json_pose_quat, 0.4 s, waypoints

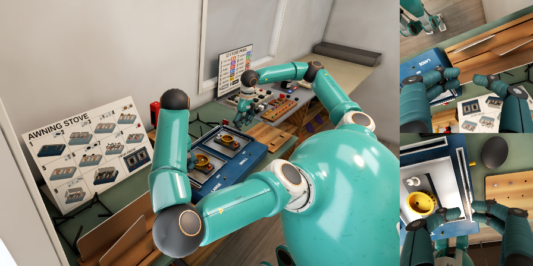R 500 -111 124, 1 -3 -100, 7 -100 3, 16, tips 0 -17 129, 12 16 130, -12 17 131. L 331 391 225, 0 0 -100, 25 97 0, 20, tips 0 19 129, 12 -18 131, -12 -18 131. Base. Camera -137 725 752, 62 -56 -55, -64 -76 5
{"right": {"position": [0.500, -0.111, 0.124], "rotation": [0.017, 0.999, 0.035, 0.006], "gripper": 0.016, "thumb": [0.000, -0.017, 0.129], "index": [0.012, 0.016, 0.130], "middle": [-0.012, 0.017, 0.131]}, "left": {"position": [0.331, 0.391, 0.225], "rotation": [0.001, 0.127, 0.992, -0.002], "gripper": 0.020, "thumb": [0.000, 0.019, 0.129], "index": [0.012, -0.018, 0.131], "middle": [-0.012, -0.018, 0.131]}, "base": [0.000, 0.000, 0.000]}

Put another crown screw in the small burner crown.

{"right": {"position": [0.524, -0.248, 0.042], "rotation": [0.006, 0.998, 0.066, 0.002], "gripper": 0.017, "thumb": [0.000, -0.018, 0.129], "index": [0.012, 0.015, 0.131], "middle": [-0.012, 0.016, 0.130]}, "left": {"position": [0.331, 0.391, 0.224], "rotation": [0.001, 0.127, 0.992, -0.001], "gripper": 0.021, "index": [0.012, -0.019, 0.131], "middle": [-0.012, -0.019, 0.131]}}
